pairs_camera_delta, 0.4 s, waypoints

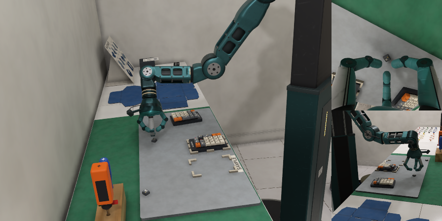R -51 94 1354, 9 91 40, -1 -40 92, 25, tips 0 -21 137, 18 10 136, -18 10 136. Base. Camera 663, -9 -91 -39

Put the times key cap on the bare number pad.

position x=+5 y=+34 z=+14 rotation rx=-0.5 ry=+0.1 rz=-0.1 grip=-1 thumb thumb_x=+0 thumb_y=+0 thumb_z=+0 index index_x=-1 index_y=+0 index_z=+0 middle middle_x=+0 middle_y=+0 middle_z=+0
